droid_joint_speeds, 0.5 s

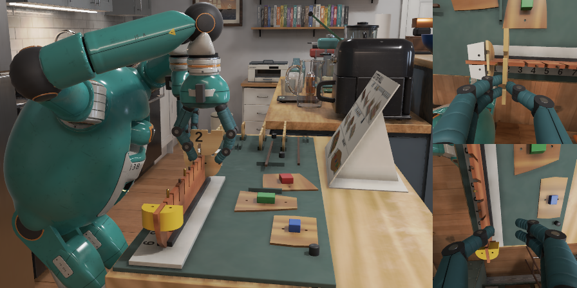R joints 114 108 -69 98 108 -104 20, 435 -466 166, 2 1 -100, 100 0 2, 34, tips 0 -26 145, 12 25 146, -12 25 147. L joints 148 -2 -73 53 -69 100 -2, 349 -247 159, 3 7 -100, -1 -100 -8, 1, tips 0 9 145, 12 -9 146, -12 -9 146. Torso joints 380. Base. Camera 597 -1305 384, -16 96 -23, 99 17 0

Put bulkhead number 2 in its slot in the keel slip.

[0.00, 0.00, 0.00, 0.00, 0.00, 0.00, 0.00, 0.73, 0.000, 0.000, 0.000, 0.000, 0.000, 0.000, 0.000, 0.000, 0.000, -0.04, 0.00, -0.02, 0.06, -0.02, -0.04, 0.03, 1.00, 0.000, 0.000, 0.000, 0.000, 0.000, 0.000, 0.000, 0.000, 0.000, 0.000, 0.000, 0.000, 0.000]
